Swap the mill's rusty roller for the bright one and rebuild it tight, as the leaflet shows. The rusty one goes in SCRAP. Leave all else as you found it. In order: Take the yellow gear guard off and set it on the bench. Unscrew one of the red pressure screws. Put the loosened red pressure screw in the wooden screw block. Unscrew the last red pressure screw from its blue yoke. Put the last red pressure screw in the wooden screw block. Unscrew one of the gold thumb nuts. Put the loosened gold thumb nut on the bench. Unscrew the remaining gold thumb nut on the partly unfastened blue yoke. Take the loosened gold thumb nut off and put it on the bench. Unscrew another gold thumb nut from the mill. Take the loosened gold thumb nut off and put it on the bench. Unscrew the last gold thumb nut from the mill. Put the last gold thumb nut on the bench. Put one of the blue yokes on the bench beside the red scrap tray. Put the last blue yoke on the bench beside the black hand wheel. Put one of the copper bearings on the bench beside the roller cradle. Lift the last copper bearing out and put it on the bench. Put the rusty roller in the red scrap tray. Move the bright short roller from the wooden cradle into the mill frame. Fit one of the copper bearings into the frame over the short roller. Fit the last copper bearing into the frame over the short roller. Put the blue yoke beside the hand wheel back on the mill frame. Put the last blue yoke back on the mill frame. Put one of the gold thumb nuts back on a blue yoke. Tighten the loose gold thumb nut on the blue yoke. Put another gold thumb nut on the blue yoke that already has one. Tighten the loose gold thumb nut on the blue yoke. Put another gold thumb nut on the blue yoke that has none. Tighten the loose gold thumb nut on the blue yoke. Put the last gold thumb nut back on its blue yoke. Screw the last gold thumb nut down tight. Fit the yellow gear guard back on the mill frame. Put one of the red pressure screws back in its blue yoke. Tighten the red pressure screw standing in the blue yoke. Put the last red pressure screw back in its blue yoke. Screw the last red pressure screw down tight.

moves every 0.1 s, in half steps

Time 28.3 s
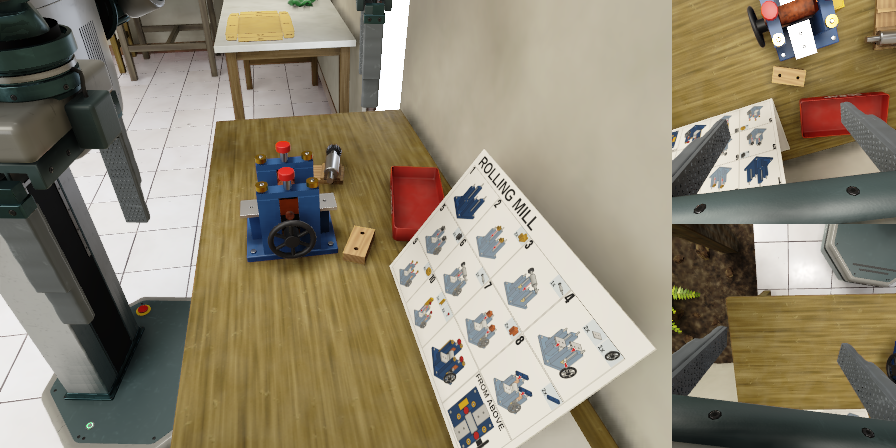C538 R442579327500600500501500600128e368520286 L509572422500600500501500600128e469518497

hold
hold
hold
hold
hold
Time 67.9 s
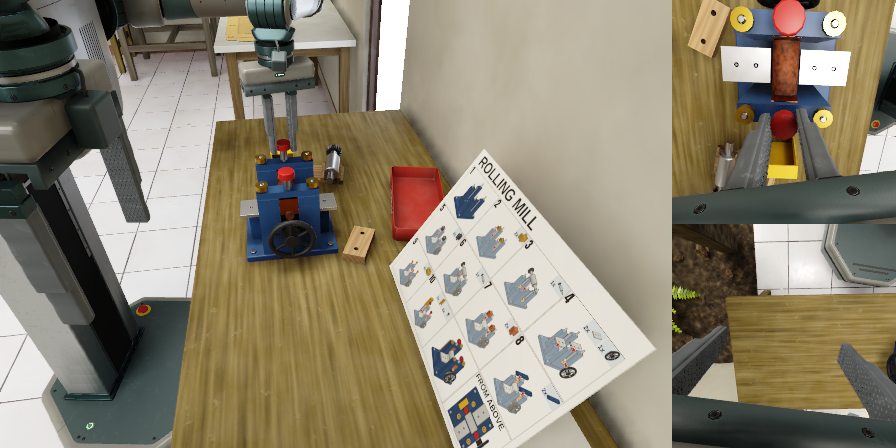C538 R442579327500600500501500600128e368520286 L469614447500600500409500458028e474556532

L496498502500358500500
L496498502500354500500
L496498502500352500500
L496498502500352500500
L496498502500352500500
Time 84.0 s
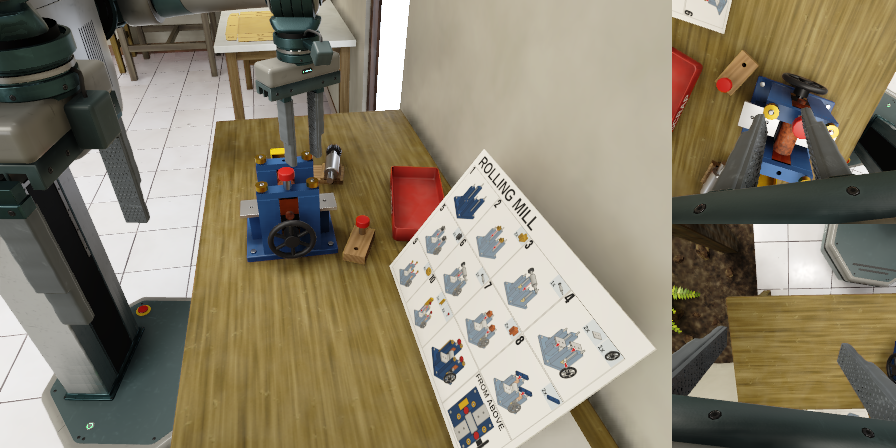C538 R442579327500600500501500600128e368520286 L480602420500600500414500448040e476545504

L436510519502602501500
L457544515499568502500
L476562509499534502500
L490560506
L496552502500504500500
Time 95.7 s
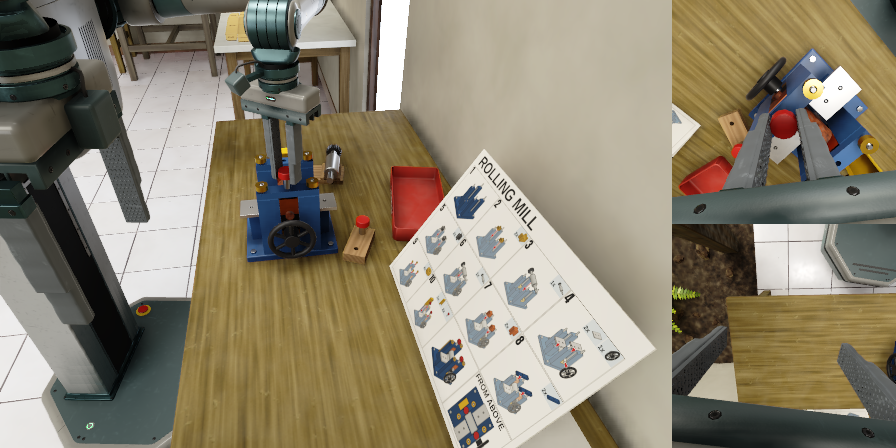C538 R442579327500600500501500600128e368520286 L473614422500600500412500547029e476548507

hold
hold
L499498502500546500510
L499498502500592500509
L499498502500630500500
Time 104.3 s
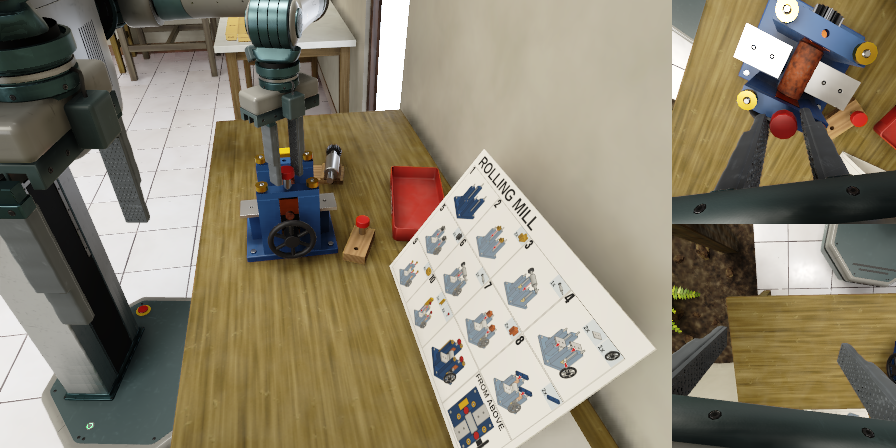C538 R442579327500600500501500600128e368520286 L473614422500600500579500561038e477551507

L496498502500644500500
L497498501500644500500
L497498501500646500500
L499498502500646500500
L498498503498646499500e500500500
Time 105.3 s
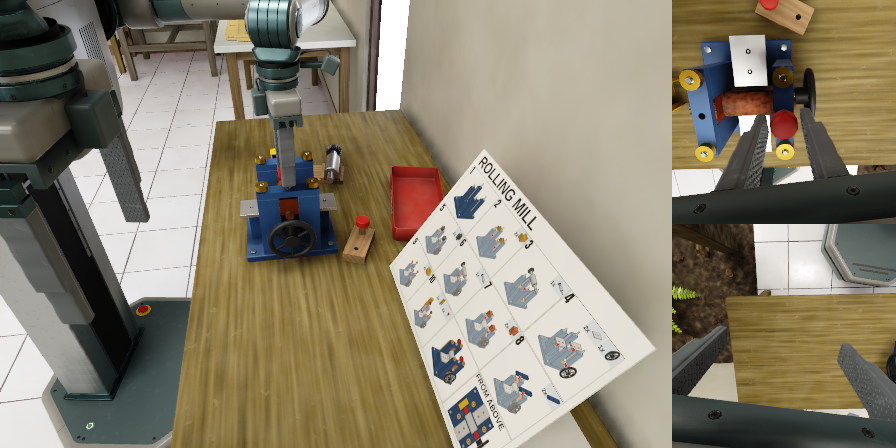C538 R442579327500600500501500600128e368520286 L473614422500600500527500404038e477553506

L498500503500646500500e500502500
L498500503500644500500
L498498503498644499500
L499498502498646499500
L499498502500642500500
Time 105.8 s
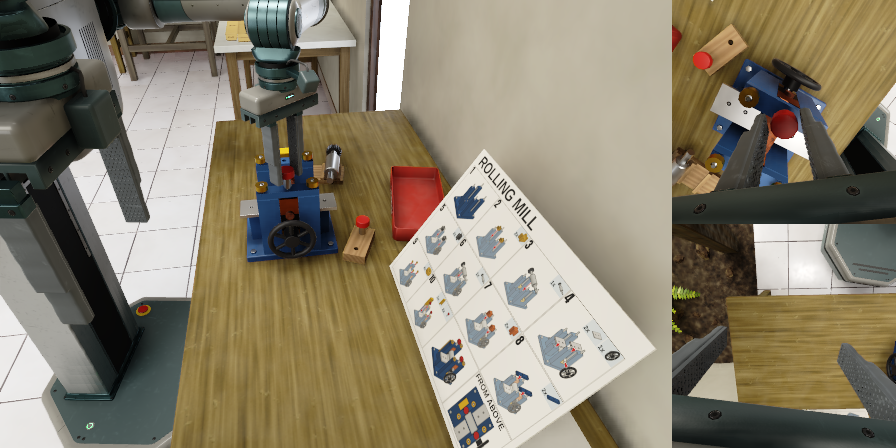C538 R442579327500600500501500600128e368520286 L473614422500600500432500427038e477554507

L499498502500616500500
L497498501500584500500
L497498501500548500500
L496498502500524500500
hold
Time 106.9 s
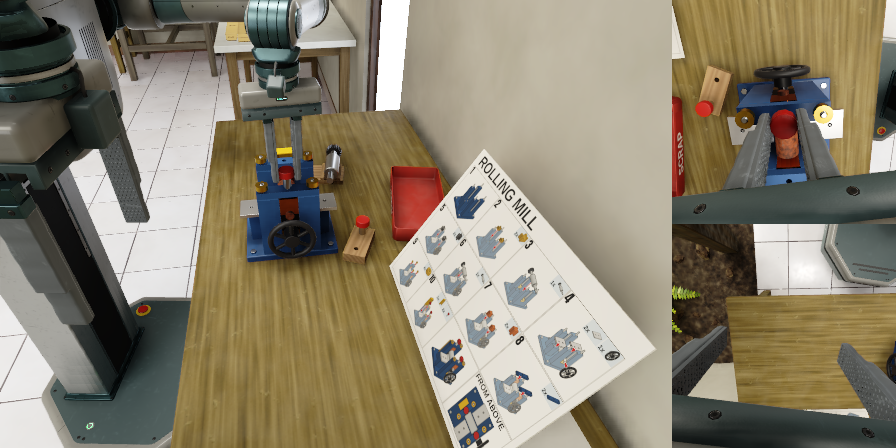C538 R442579327500600500501500600128e368520286 L473614422500600500403500476029e477555506

L499498502500408500500
L499498502498372499500
L499498502500358500500
L499498502500354500500
L499498502500352500500e500494500
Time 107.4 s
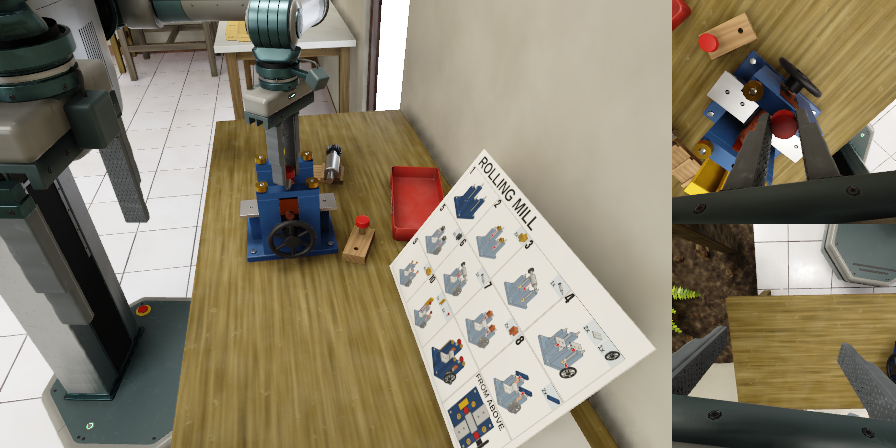C538 R442579327500600500501500600128e368520286 L473614422499600500448500414029e477554506

L499498502501352498500
L499498502501352498500
L498498503501352498500
L498498503500352500500
L498498503500352500500e500496500
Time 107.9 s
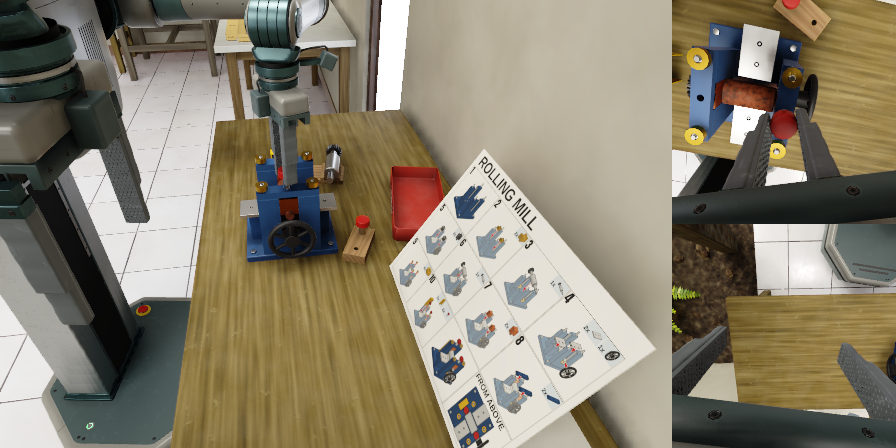C538 R442579327500600500501500600128e368520286 L473614422500600500557500418029e477553507

L498498503500352500500
L498498503500352500500
L498498503500352500500
L498498503502352501500e500492493
L498498503502352501500
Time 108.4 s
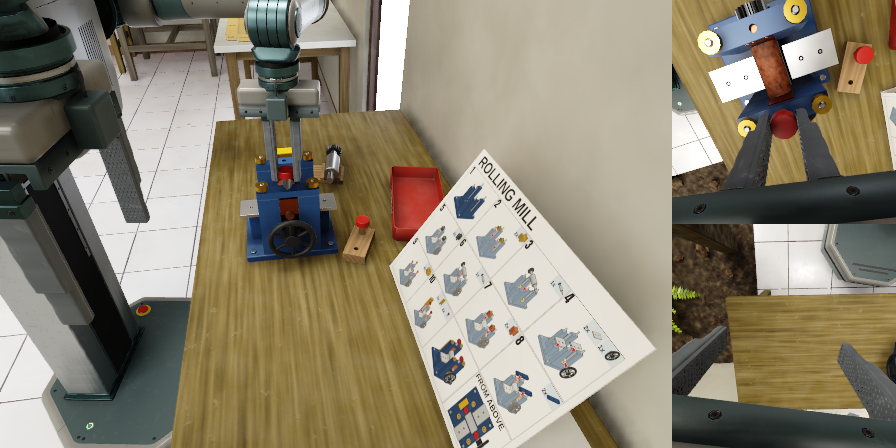C538 R442579327500600500501500600128e368520286 L473614422500600500600500508029e477552507

L498498503500352500500
L498498503500352500500
L498498503500352500500e500492500
L498498503500352500500
L498498503500352500500
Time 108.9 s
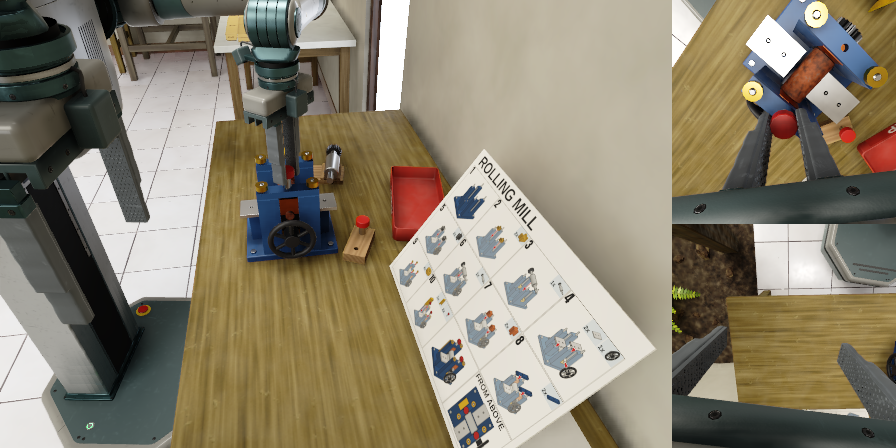C538 R442579327500600500501500600128e368519286 L473614422500600500543500590029e477550507

L498496503500352500500
L498496503500352500500e499490497
L498494503500352500500
L498494503500352500500
L498492503500358500500
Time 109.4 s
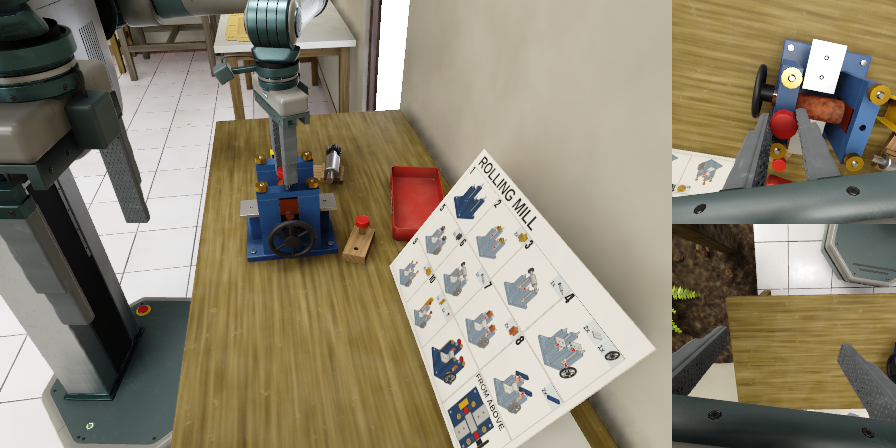C538 R442579327500600500501500600128e368520286 L473614422500600500444500583029e477549507

L498492503500398500500
L498492503500442500500
hold
hold
hold
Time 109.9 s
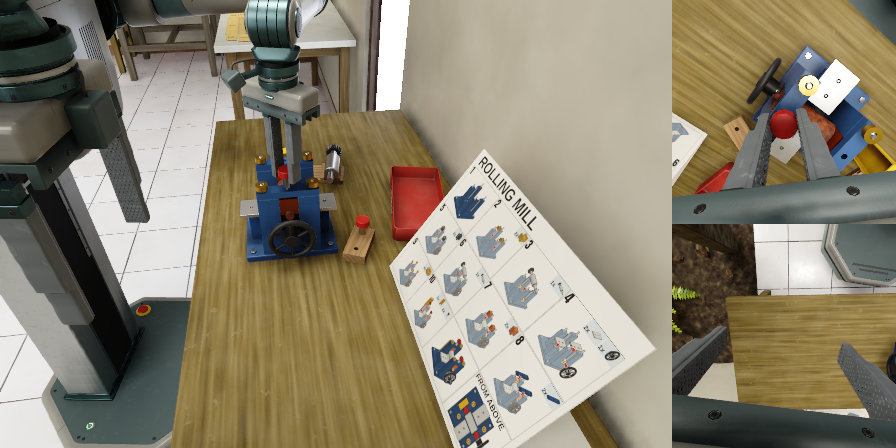C538 R442579327500600500501500600128e368520286 L473614422500600500419500558029e477548507

hold
L498494503500546500510e499494497
L498496503500592500509
L497500501500630500500
L497504501500642500500
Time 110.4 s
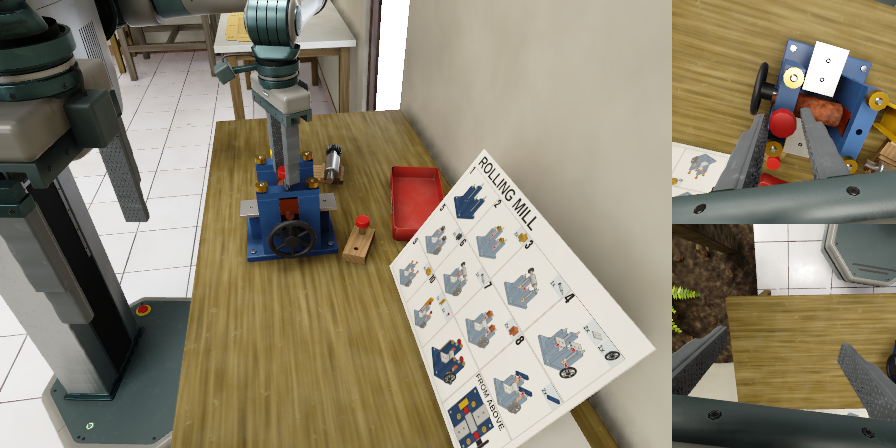C538 R441579327500600500501500600128e368520286 L473613422500600500455500589039e476548507

L497502501500646500500
L497500501500646500500
L497498501500646500500e500506496
L497498501500646500500
L498498503500646500500
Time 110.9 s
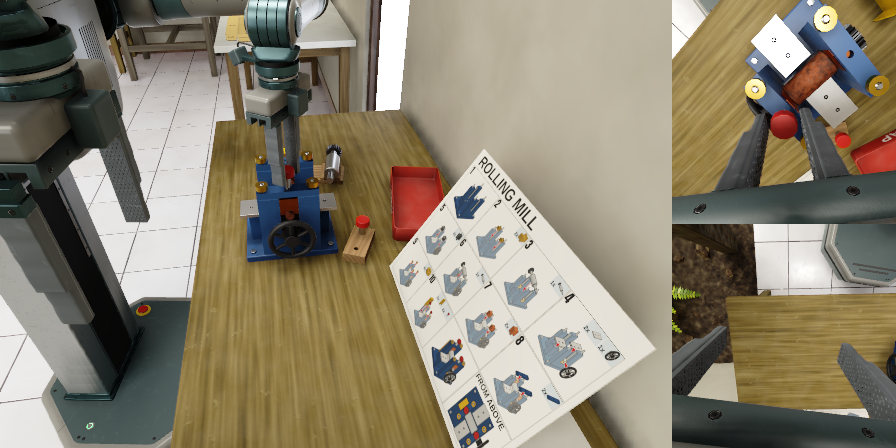C538 R442579327500600500501500600128e368520286 L473614422500600500554500584038e477550507

L498500503500646500500
L498500503500646500500
L499498502500646500500e500506496
L497498501500644500500
L497496501498644499500
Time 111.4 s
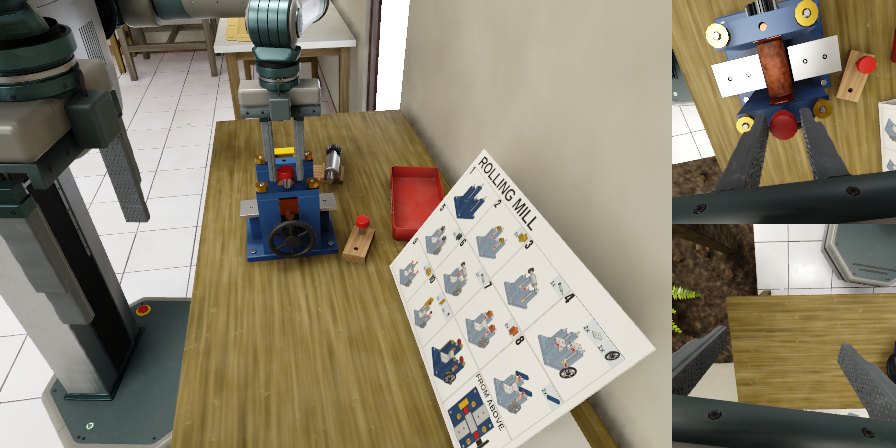C538 R442579327500600500501500600128e368520286 L473614422500600500600500498038e477552507

L496498502498646499500
L498498503498646499500
L498498503500646500500e500500500
L499498502500646500500
L499498502500646500500
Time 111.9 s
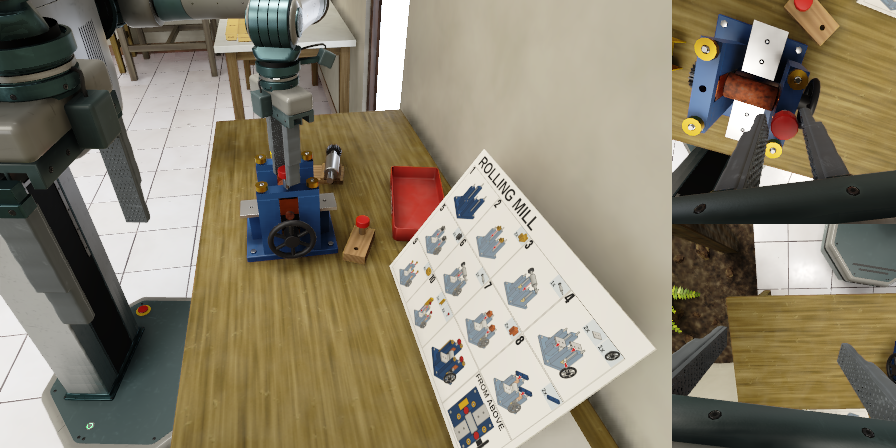C538 R442579327500600500501500600128e368520286 L473614422500600500558500419038e477553507

L497498501500646500500
L498498503500646500500
L498498503498646499500
L499498502498644499500
L499500502498644499500e500500500
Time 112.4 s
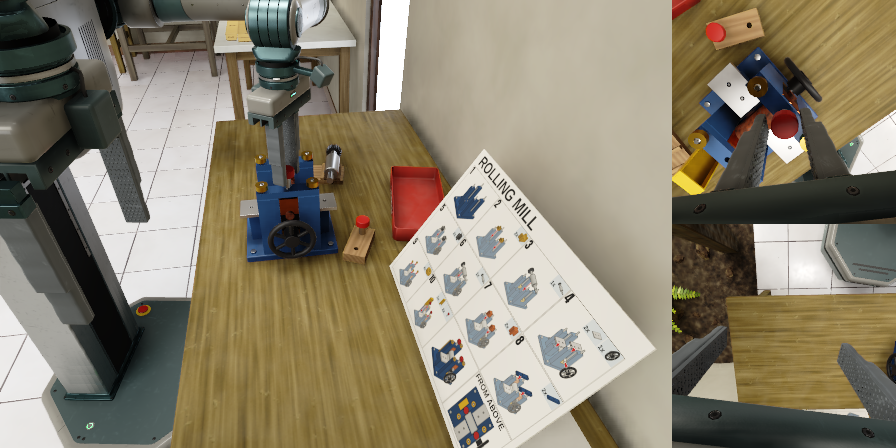C538 R442579327500600500501500600128e368520286 L473614422500600500451500413038e477554507

L497498501500646500500
L497498501500642500500
L497498501500616500500
L499498502500584500500
L498498503500548500500
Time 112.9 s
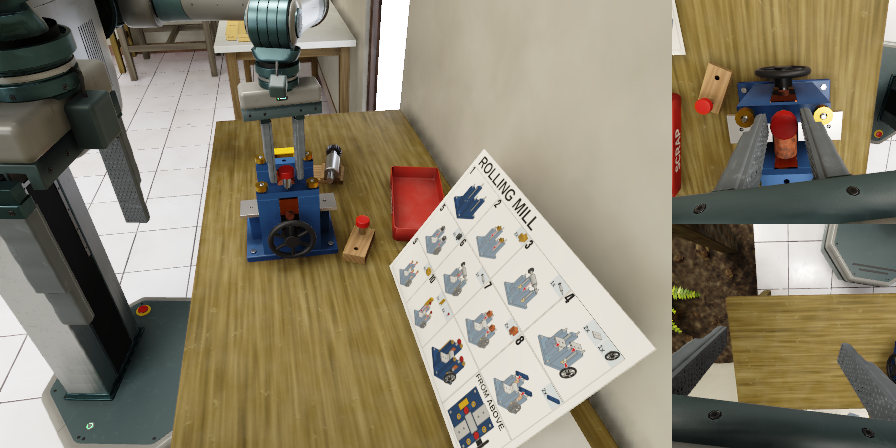C538 R442579327500600500501500600128e368519286 L473614422500600500403500478038e477554506

L498498503500524500500
hold
L499498502498502499487
hold
hold
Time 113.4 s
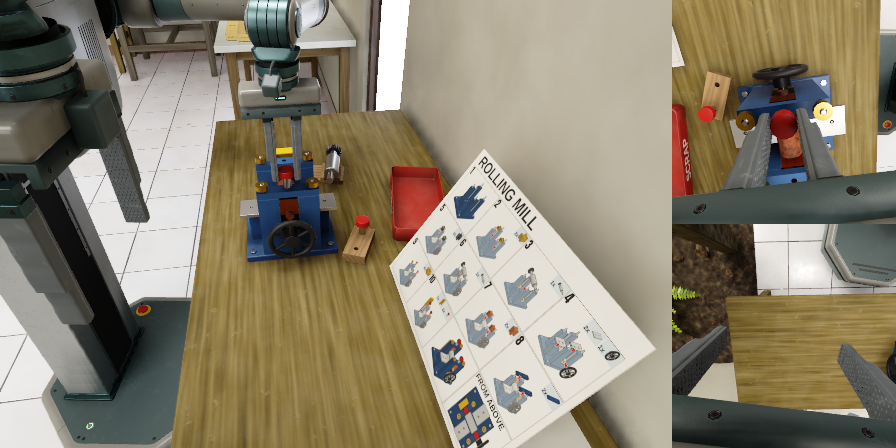C538 R442579327500600500501500600128e368519286 L473614422500600500401500484029e477554506

hold
L499498502500492500495
L499498502500454500500
L499498502500408500500
L499498502500372500500e499496497
L499498502500358500500
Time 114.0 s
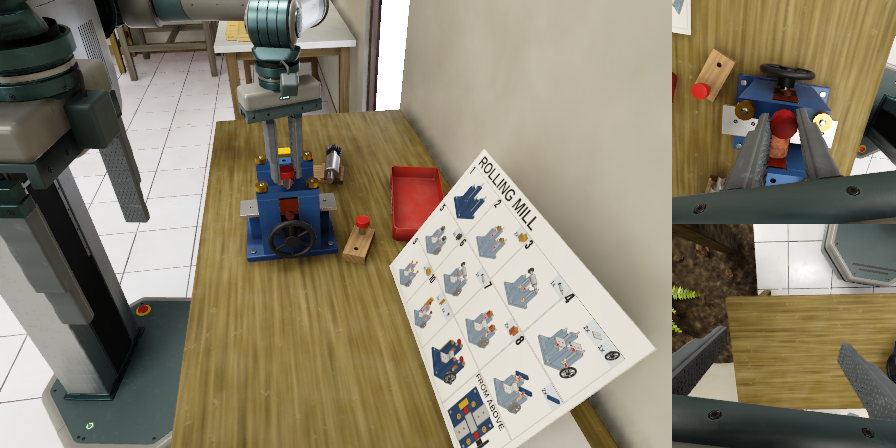C538 R442579327500600500501500600128e368519286 L473614422500600500415500448029e477554506

L499498502500354500500
L499498502500352500500
L499498502500352500500
L499498502500352500500e500492500
L499498502500352500500
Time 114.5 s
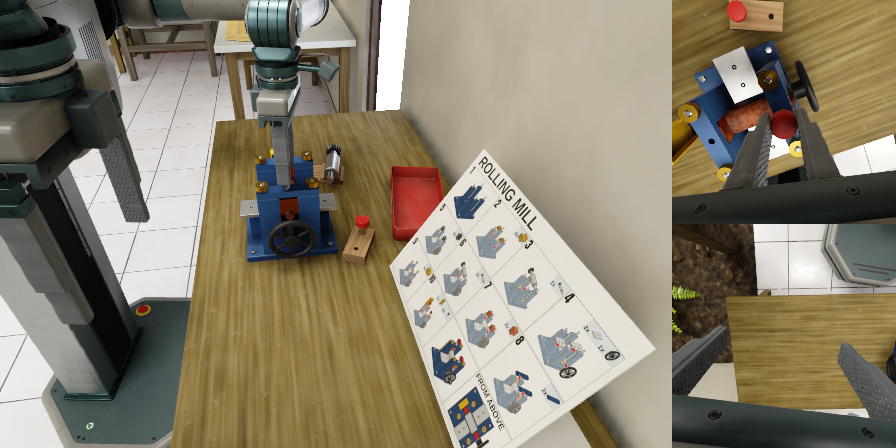C538 R442579327500600500501500600128e368520286 L473614422499600500502500400029e477554507

L499498502501352498500
L498498503501352498500
L498498503500352500500
L498498503500352500500e500496500
L498498503500352500500
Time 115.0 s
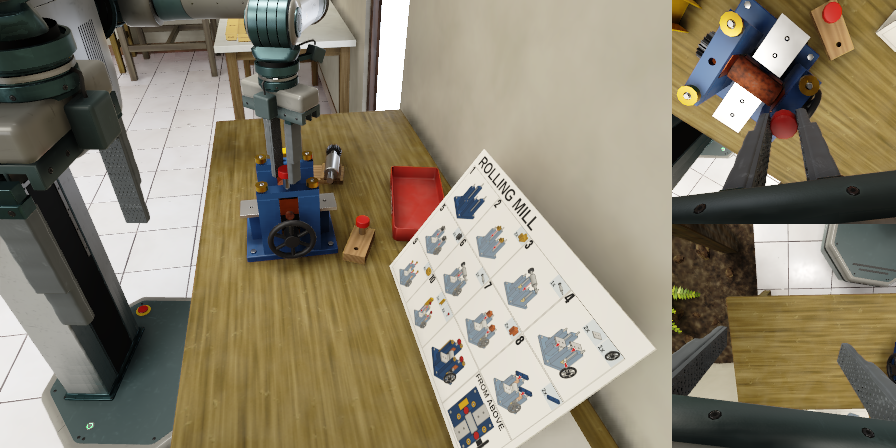C538 R442579327500600500501500600128e368519286 L473614422500600500582500442029e477553507

L498498503500352500500
L498498503500352500500e499490497
L498498503500352500500
L498498503500352500500
L498498503500352500500
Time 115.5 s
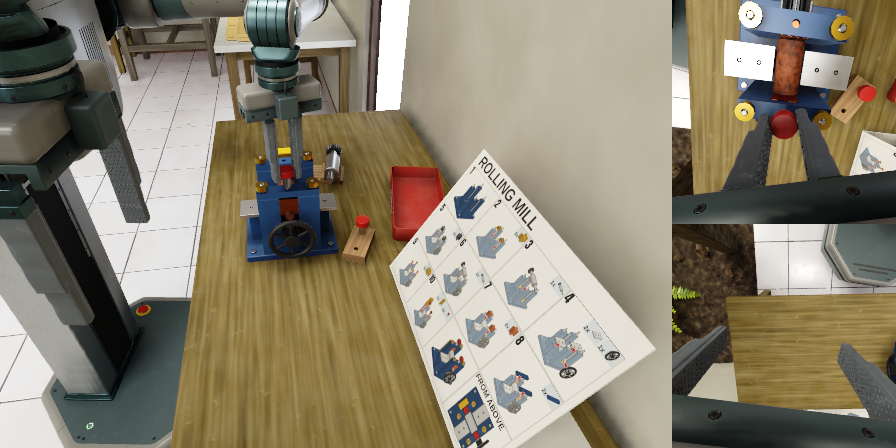C538 R442579327500600500501500600128e368520286 L473614422500600500591500542029e477551507

L498498503500352500500
L498496503500352500500
L498496503500350500500e499486497
L498494503500352500500
L498494503500352500500
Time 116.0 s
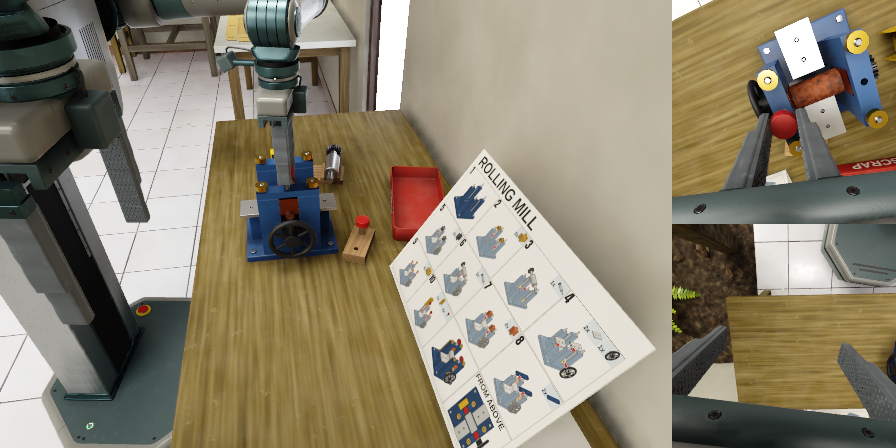C538 R442579327500600500501500600128e368520286 L473614422500600500499500600029e477549507

L496494502500352500500
L496492502500358500500
L496492502500398500500
L496492502500444500500
hold
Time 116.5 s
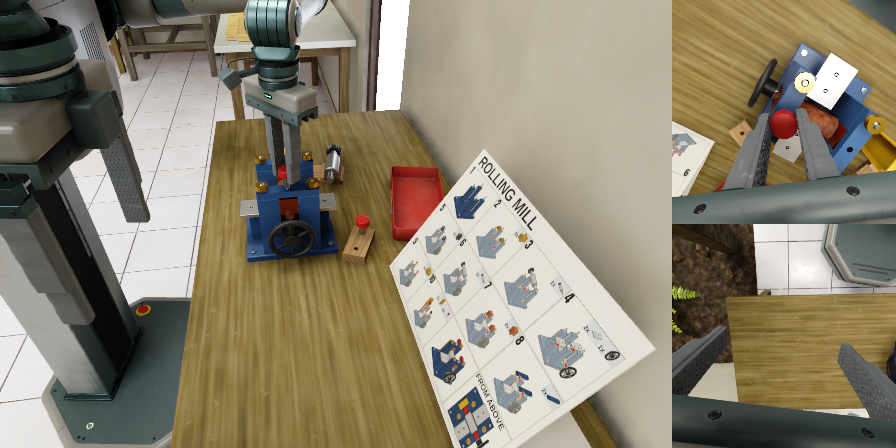C538 R442579327500600500501500600128e368520286 L473614422500600500425500566029e476548507

L496492502500494500500
hold
hold
hold
L498494503500542500510
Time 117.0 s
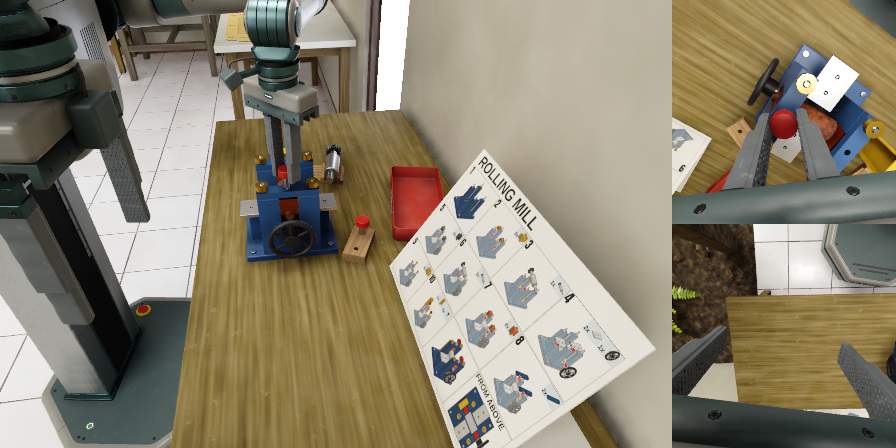C538 R442579327500600500501500600128e367520286 L473614422500600500423500564029e476548507

L496496502500584500509
L498500503500618500500e501510498
L499504502500630500500
L500502500500632500500
L499500502500634500500
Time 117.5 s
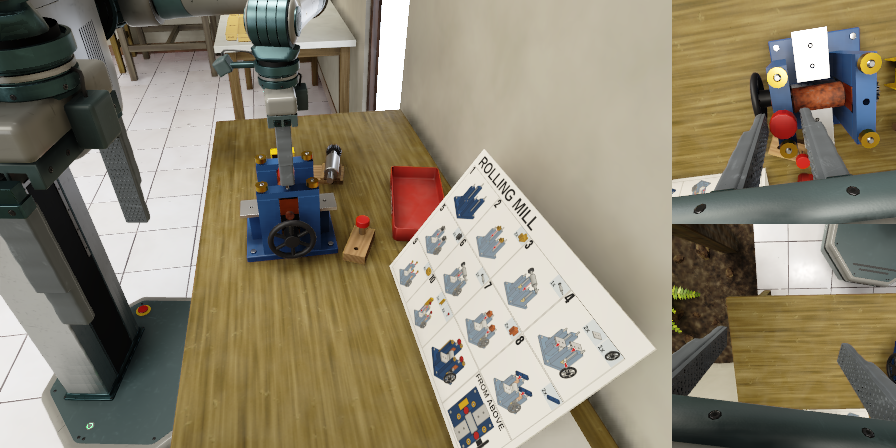C538 R442579327500600500501500600128e368520286 L473614422500600500485500599038e477549507

L497500501500634500500e500508496
L496498502500634500500
L498500503500634500500
L498498503500634500500
L499498502500634500500
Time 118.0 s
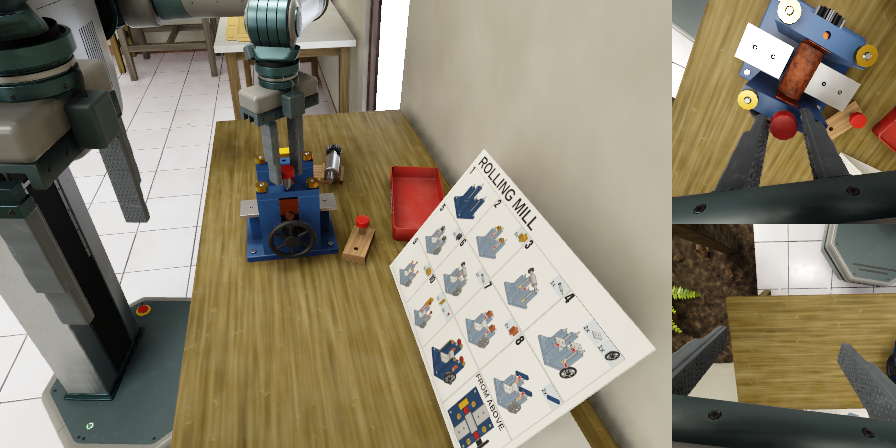C538 R442579327500600500501500600128e368520286 L473614422500600500578500563038e477551507

L499498502500634500500e500504496
L497498501500634500500
L497498501500632500500
L496498502500632500500
L498498503498634499500
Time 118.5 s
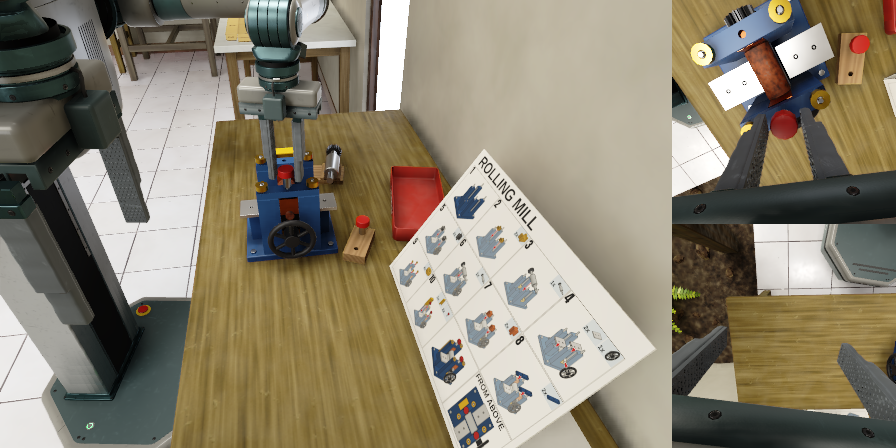C538 R442579327500600500501500600128e368520286 L473614422499600500599501484038e477552506

L498498503498634499500
L498498503500634500500e500502500
L499498502500634500500
L499498502500630500500
L497498501500608500500
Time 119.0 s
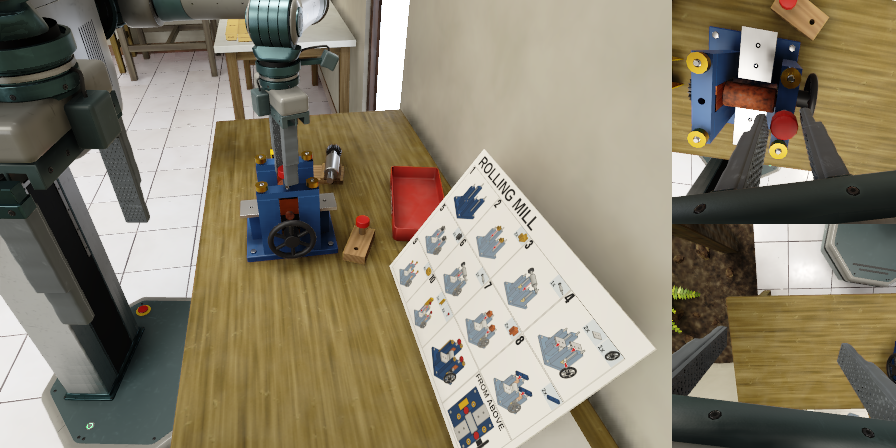C538 R442579327500600500501500600128e368520286 L473614422499600500537500407038e477553507

L496498502498580499500
L496498502498546499500
L498498503498522499500
L499498502500508500500
L499498502500502500481
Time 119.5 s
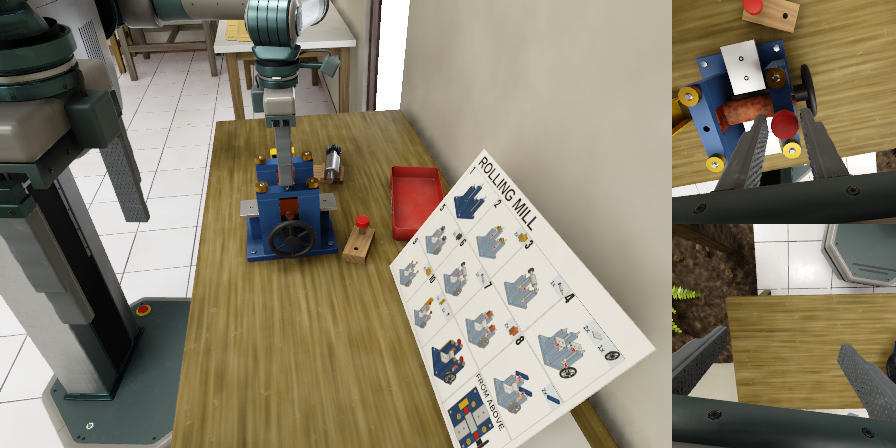C538 R442579327500600500501500600128e368520286 L473614422500600500509500400035e477554507

hold
hold
hold
L498498503500492500500
L498498503500454500500
L498498503500410500500e500492500
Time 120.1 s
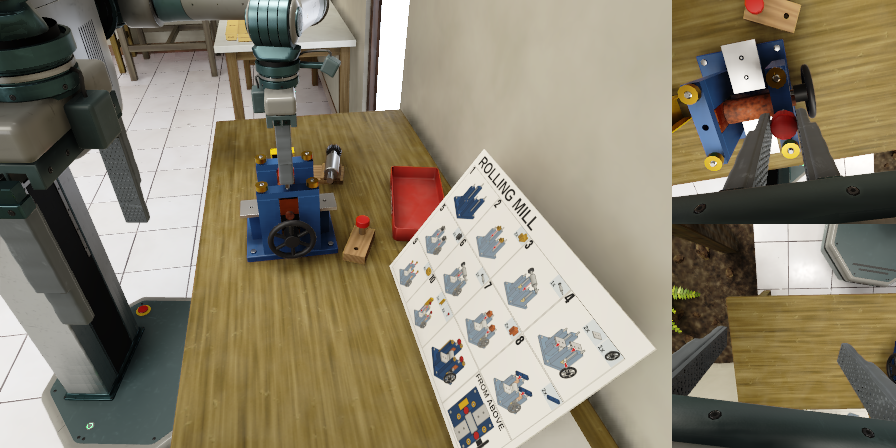C538 R442579327500600500501500600128e368520286 L473614422500600500515500401028e477554507

L498498503500376500500
L498498503500362500500
L497498501500358500500
L497498501502358501500
L497498501502356501500e500494493
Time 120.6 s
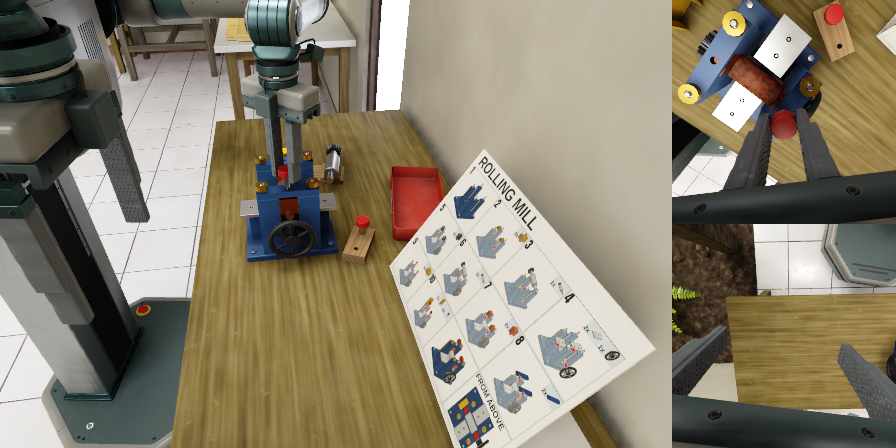C538 R442579327500600500501500600128e368519286 L473614422500600500588500453028e477553507

L498498503500356500500
L498498503500356500500
L498498503500356500500
L499498502500356500500e500490493
L499496502500356500500
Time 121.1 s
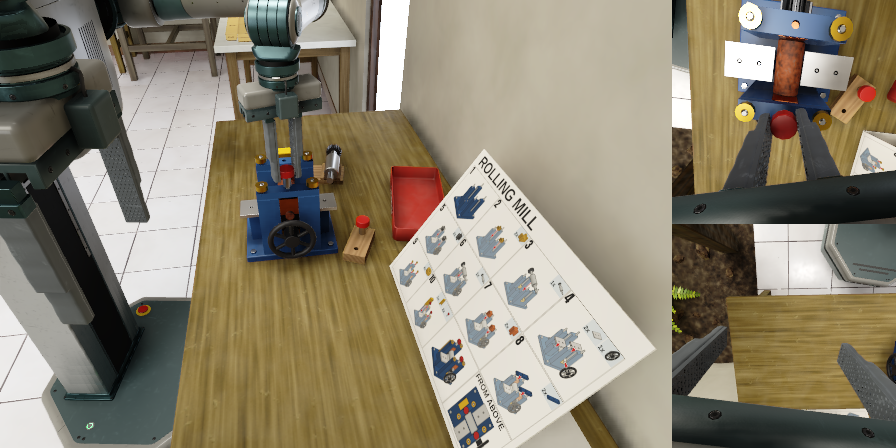C538 R442579327500600500501500600128e368520286 L473614422500600500586500550028e477551507

L499496502500356500500
L498494503500356500500
L498494503500356500500
L498494503500364500500e499488497
L499496502500400500500
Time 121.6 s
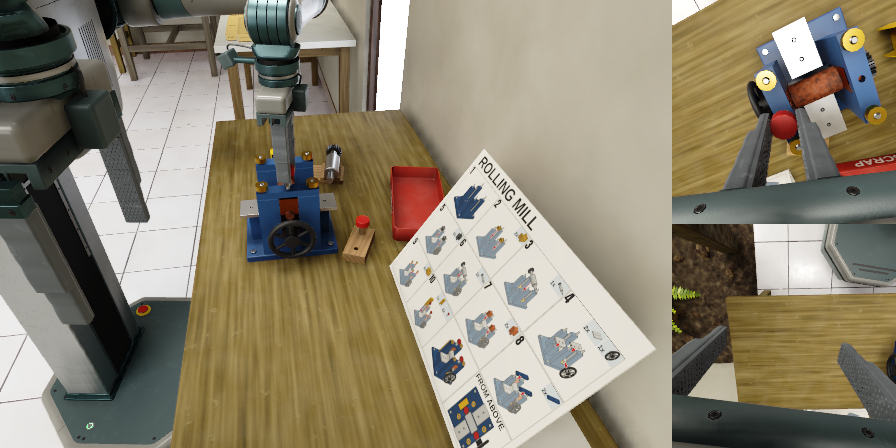C538 R442579327500600500501500600128e368520286 L473613422500600500503500600028e477549507

hold
hold
hold
L496498502
hold
L496494502
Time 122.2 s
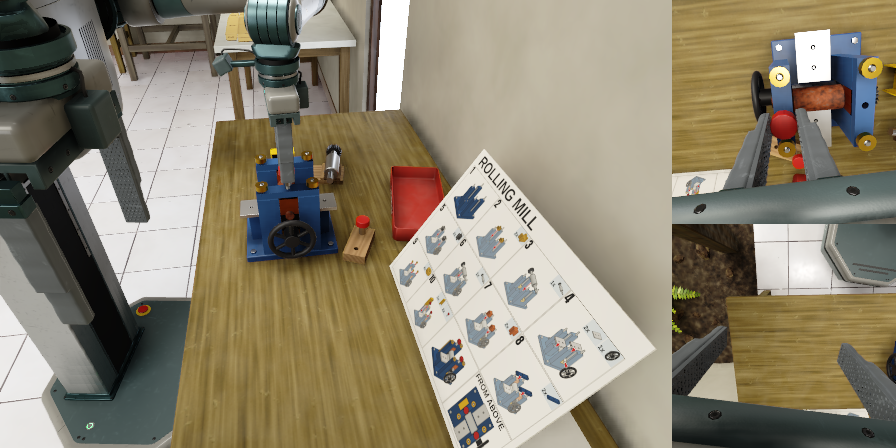C538 R442579327500600500501500600128e368520286 L473613422500600500479500598028e477548507

L497486501
L497478501
L499474502
L498468503
L498460503
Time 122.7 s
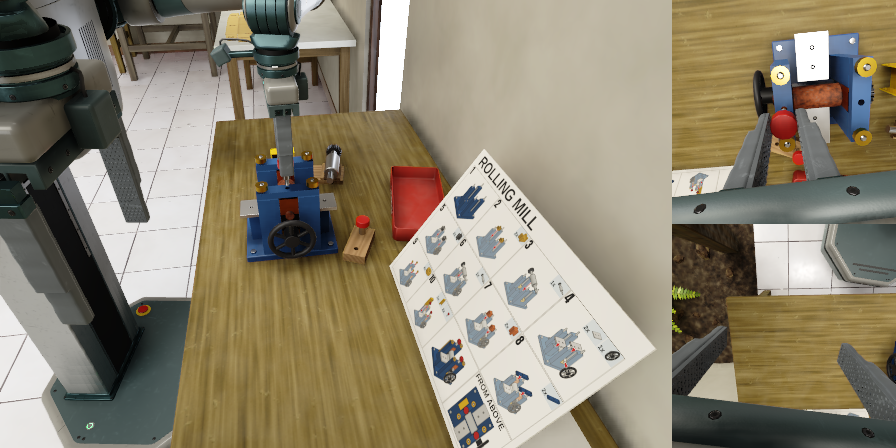C538 R442579327500600500501500600128e368520286 L473608422500600500479500598028e476546507

L505450499500498500500
L517442487500494500500
L545452473500490500500
L578478460500482500500
L604514463500478500500
